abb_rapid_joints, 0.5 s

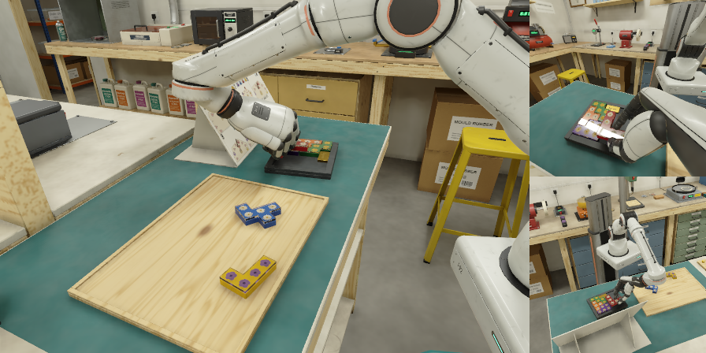R joints 18 46 68 -80 128 141, 546 -353 61, -8 -57 -82, -99 15 0, 9, tips 21 46 176, 22 87 178, 9 64 89, -14 61 79, -31 60 72. Torso joints 466. Camera 468 472 424, 13 -87 -48, -99 -13 -3
MoveAbsJ [18.1,46.0,67.7,-80.0,127.6,141.0], vmax, fine, tool0;
g_MoveTo 8.5;
Set_thumb [21.2,45.6,176.3];
Set_index [21.9,87.0,178.0];
Set_middle [9.4,63.9,88.9];
Set_ring [-14.3,61.0,79.0];
Set_little [-31.3,59.8,71.9];
Set_torso [466.0];

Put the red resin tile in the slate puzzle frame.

MoveAbsJ [17.8,47.1,67.3,-80.6,128.3,141.9], vmax, fine, tool0;
g_MoveTo 0.0;
Set_thumb [23.4,65.1,170.1];
Set_index [25.2,66.7,171.3];
Set_middle [9.2,63.1,89.5];
Set_ring [-14.7,60.7,79.4];
Set_little [-30.7,59.7,72.0];
